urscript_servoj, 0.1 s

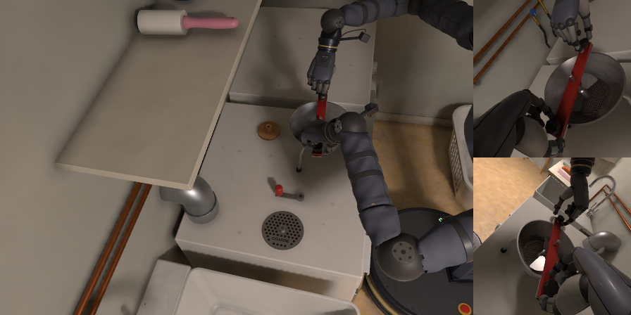R joints 57 69 -53 104 105 -70 -44, 481 -289 1018, 0 -1 -100, 32 95 -1, 21, tips 15 22 124, 15 72 125, 7 43 71, -10 41 62, -21 40 56. L joints 77 20 -79 102 59 -67 34, 510 -67 1017, 0 0 -100, -66 75 0, 21, tips 16 -22 124, 15 -72 126, 7 -43 73, -10 -40 62, -22 -40 57. Torso joints 738. Base. Camera 591 599 1915, 15 -57 -81, -99 -7 -13
servoj([0.9887, 1.2098, -0.9288, 1.8083, 1.8339, -1.2267, -0.7686]) # right
rq_move(200) # right
set_thumb([0.015, 0.022, 0.124]) # right
set_index([0.015, 0.072, 0.125]) # right
set_middle([0.007, 0.043, 0.071]) # right
set_ring([-0.010, 0.041, 0.062]) # right
set_little([-0.021, 0.040, 0.056]) # right
servoj([1.3375, 0.3499, -1.3770, 1.7821, 1.0293, -1.1750, 0.5877]) # left
rq_move(200) # left
set_thumb([0.016, -0.022, 0.124]) # left
set_index([0.015, -0.072, 0.126]) # left
set_middle([0.007, -0.043, 0.073]) # left
set_ring([-0.010, -0.040, 0.062]) # left
set_little([-0.022, -0.040, 0.057]) # left
set_torso([0.738])
set_base([0.000, 0.000, 0.0000])

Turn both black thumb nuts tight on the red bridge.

servoj([1.0493, 1.0595, -0.9285, 1.6145, 1.9323, -1.5360, -1.2075]) # right
rq_move(214) # right
set_thumb([0.015, 0.028, 0.124]) # right
set_index([0.015, 0.066, 0.125]) # right
set_middle([0.006, 0.043, 0.074]) # right
set_ring([-0.010, 0.040, 0.066]) # right
set_little([-0.021, 0.039, 0.059]) # right
servoj([1.3154, 0.2571, -1.3765, 1.8214, 0.7773, -1.4662, 1.1074]) # left
rq_move(214) # left
set_thumb([0.016, -0.028, 0.124]) # left
set_index([0.015, -0.066, 0.126]) # left
set_middle([0.007, -0.043, 0.075]) # left
set_ring([-0.010, -0.040, 0.066]) # left
set_little([-0.021, -0.039, 0.060]) # left
set_base([0.000, 0.000, 0.0004])
